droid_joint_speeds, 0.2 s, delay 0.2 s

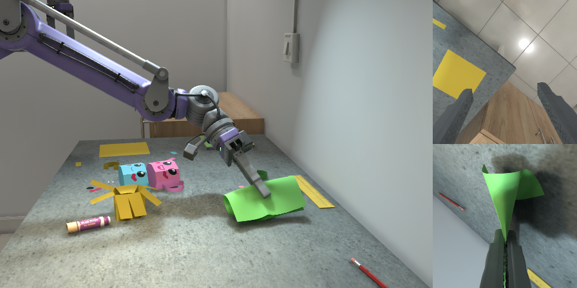R joints 45 55 113 -41 59 12, 384 -835 48, -13 -76 -63, 59 45 -67, 2. L joints -24 24 71 -4 81 24, 487 -43 304, 0 0 -100, 0 100 0, 80. Torso joints 248. Camera -308 -1241 354, 77 58 -25, 60 -80 0

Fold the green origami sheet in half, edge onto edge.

[0.02, -0.04, -0.03, 0.28, -0.07, 0.01, 0.70, 0.00, 0.00, 0.00, 0.00, 0.00, 0.00, 0.00, 0.000]
